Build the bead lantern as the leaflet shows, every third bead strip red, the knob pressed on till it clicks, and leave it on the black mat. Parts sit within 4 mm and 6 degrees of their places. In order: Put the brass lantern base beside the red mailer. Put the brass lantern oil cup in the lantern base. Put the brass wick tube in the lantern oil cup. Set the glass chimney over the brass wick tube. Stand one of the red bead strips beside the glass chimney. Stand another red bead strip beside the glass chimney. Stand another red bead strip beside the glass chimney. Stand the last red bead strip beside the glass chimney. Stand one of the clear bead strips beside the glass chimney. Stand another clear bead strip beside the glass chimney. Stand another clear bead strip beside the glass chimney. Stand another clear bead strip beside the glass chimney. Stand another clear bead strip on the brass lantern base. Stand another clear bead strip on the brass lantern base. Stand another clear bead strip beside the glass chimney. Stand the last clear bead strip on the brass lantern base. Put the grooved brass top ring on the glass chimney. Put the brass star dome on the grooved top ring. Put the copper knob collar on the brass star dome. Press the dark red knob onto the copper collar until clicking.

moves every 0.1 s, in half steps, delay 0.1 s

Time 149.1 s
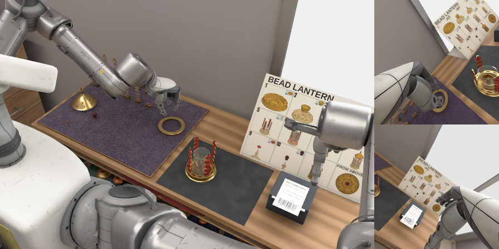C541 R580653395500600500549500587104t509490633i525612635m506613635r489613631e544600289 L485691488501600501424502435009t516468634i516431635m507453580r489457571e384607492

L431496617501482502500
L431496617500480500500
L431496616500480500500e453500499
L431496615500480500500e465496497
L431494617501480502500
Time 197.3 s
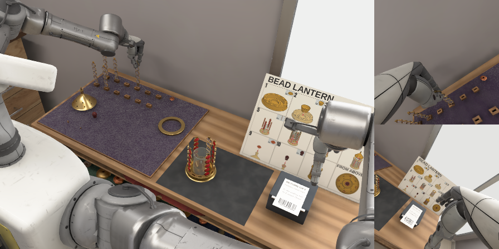C541 R580653395500600500549500587104t509490633i525612635m506613635r489613631e544600289 L452696564500600500453500412000t517460634i518444635m507451568r489454560e368615495

L565468398502486499500t503476490e530474494
L568466393500486500500t503476490e540472493
L568466393500486500500t503476490e550474492
L568468393500486500500t502476490e558472489
L568468393500486500500t502475490e568474488
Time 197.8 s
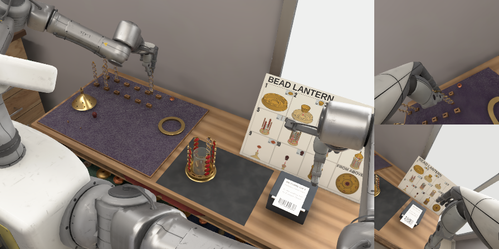C541 R580653395500600500549500587104t509490633i525612635m506613635r489613631e544600289 L469688538501600502464502407000t517460634i518444635m507451568r488454560e375608493

L569466391500486500500t502475490e575472484
L569468391498484501500t502475490e582472479
L569466391500484500500t502475490e588472473
L567466391500486500500t502475490e591472468
L568468393500486500500t502475490e592474461
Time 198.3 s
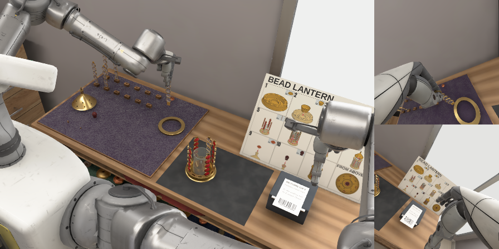C541 R580653395500600500549500587104t509490633i525612635m506613635r489613631e544600289 L487680511501600503477503403000t517460634i518444635m507451568r488454560e392600488

L568466393500486500500t502475490e597474455
L568468393501486502500t502476490e597478449
L568466393501486502500t502475490e599480442
L567468391500486500500t502475490i505524489e597486436
L568472393500486500500t502475490e595492431
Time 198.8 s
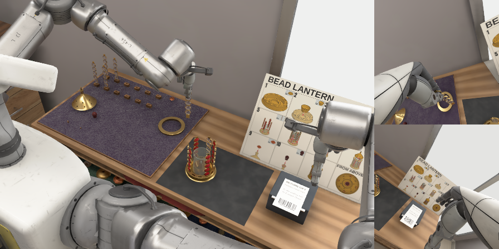C541 R580653395500600500549500587104t509490633i525612635m506613635r489613631e544600289 L505672484501600504489504401000t517460634i518444635m507451568r488454560e416593477

L559492405500486500500t502476489e588504435
L537534439t502476489i505525488e565526462
L513576475t502476489e542548493
L497600499500500500500t502476490e530560507
L495598504t502476490e526560508
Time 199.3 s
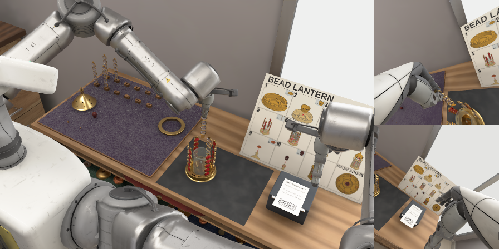C541 R580653394500600500549500587104t509490633i525612635m506613635r489613631e545601289 L516680467500600504497504400000t517459634i518444636m507451567r488454560e433596465

L496582499t502476490e521554506
L497564497t502476490e516544503
L497548497t502476490
L497534499t502476490
L496522501t502476490
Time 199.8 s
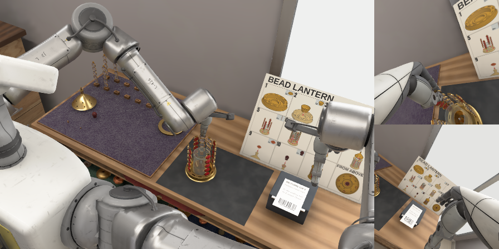C541 R580653394500600500549500587104t509490633i525612635m506613635r489613631e544601289 L516698467500600504497504400000t517459634i518444636m507451567r488454560e438608467

L496514501t502476490
Lt502476490
L497500499t502476490
Lt502476490
Lt502476490
Lt502476490
Lt502476490
Lt502476490
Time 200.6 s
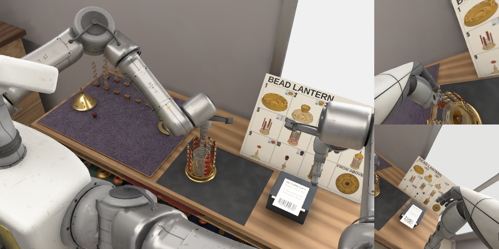C541 R580653395500600500549500587104t509490633i525612635m506613635r489613631e544601289 L515701468500600504497504400000t517459634i518444636m507451567r488454560e439611467

Lt502476490
Lt502476490
Lt502476490
Lt502476490
L497498499504500499500t502476490
L497498497508500497500t502476490
L496498495508500497500t502476490
L497498497506500500500t502476490
L497498499504500501500t502476490
Lt502476490
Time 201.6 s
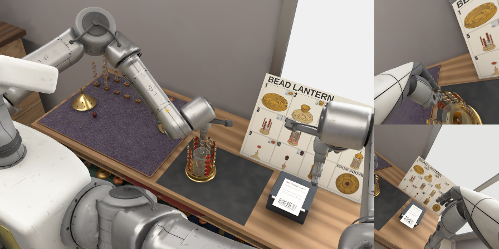C541 R580653395500600500549500587104t509490633i525612635m506613635r489613631e544601289 L515701467501600509497509400000t517459634i518444636m507451567r488454560e440611466

Lt502476490
Lt502476490
Lt502476490
Lt502476490
Lt502476490
Lt502476490
Lt502476490
L497500499t502476490
L497502497t502476490
L497504497t502476490
L497504499t502476490
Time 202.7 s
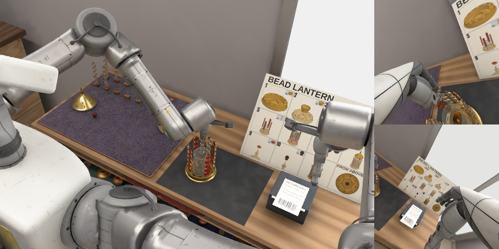C541 R580653395500600500549500587104t509490633i525612635m506613635r489613631e544601289 L516701467501600510497510401000t517459634i518444636m507451567r488454560e440611466

L496506501t502476490
L496508499t502476490
Lt502476490
L497500499t502476490
Lt502476490
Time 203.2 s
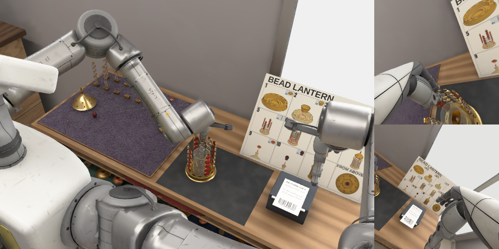C541 R580653395500600500549500587104t509490633i525612635m506613635r489613631e544601289 L515703467501600510497510401000t517459634i518444636m507451567r488454560e441612466

Lt501476490
Lt501476490
Lt501476490
L498498501t501476490
Lt501476490
Lt501476490
L497496499t501476490
Lt501476490
Lt501476490
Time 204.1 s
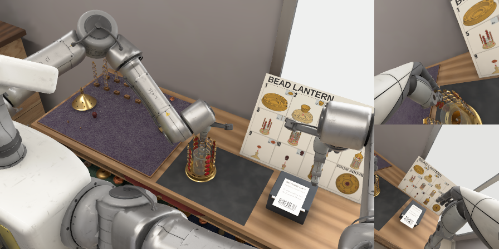C541 R580653395500600500549500587104t509490633i525612635m506613635r489613631e544601289 L516703467501600510497510401000t517459634i518444636m507451567r488454560e441612466

L497502499t501476490
L497510499t501476490
L497514499t501476490
L498510501t501476490
L498504501t501476490
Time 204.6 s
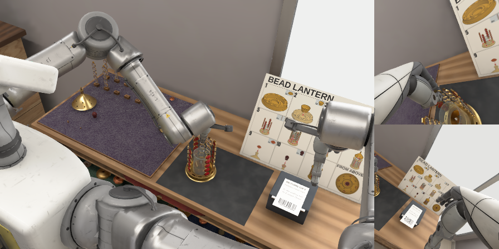C541 R580653395500600500549500587104t509490633i525612635m506613635r489613631e544601289 L516705467501600510497510401000t517459634i518444636m507451567r488454560e441614466

Lt501476490
Lt501476490
Lt501476490
Lt501477491i505524489
Lt500489496i502512495
L496500499t500501500i500499500
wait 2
